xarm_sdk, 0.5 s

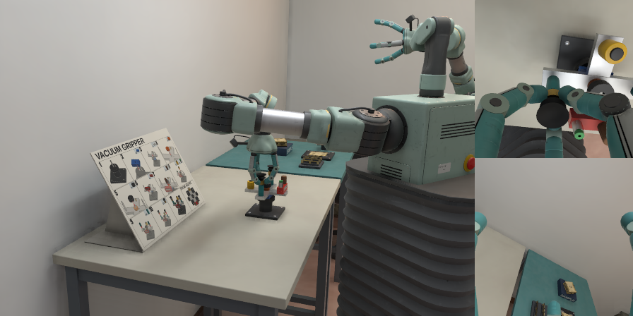R 424 -217 561, 82 57 -7, 58 -81 12, 142, tips 0 -82 147, 71 41 147, -71 41 147. L 389 295 135, 0 0 -100, 98 -22 0, 15, tips 0 14 146, 13 -8 146, -15 -8 146. Base. Camera -740 1062 538, 83 -50 -24, -51 -86 1
right.set_servo_cartesian([423.5, -217.2, 561.1, 120.1, -81.9, 95.2])
right.set_gripper_position(850)
right.move_thumb(0.0, -81.8, 146.7)
right.move_index(70.7, 40.8, 146.7)
right.move_middle(-70.7, 40.8, 146.7)
left.set_servo_cartesian([388.8, 294.9, 134.7, -180.0, -0.1, 77.3])
left.set_gripper_position(90)
left.move_thumb(0.0, 14.2, 145.9)
left.move_index(13.5, -8.1, 145.8)
left.move_middle(-14.5, -8.1, 145.7)
base.move(0.0, 0.0, 0.0)

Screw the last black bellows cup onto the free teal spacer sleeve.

right.set_servo_cartesian([423.5, -217.4, 561.1, 120.8, -81.9, 94.5])
left.set_servo_cartesian([388.1, 292.8, 132.3, -179.9, -0.1, 0.6])
left.set_gripper_position(3)
left.move_thumb(0.0, 2.5, 140.1)
left.move_index(-0.8, -0.3, 138.0)
left.move_middle(0.5, 1.2, 136.9)
base.move(0.0, -0.1, 0.0)
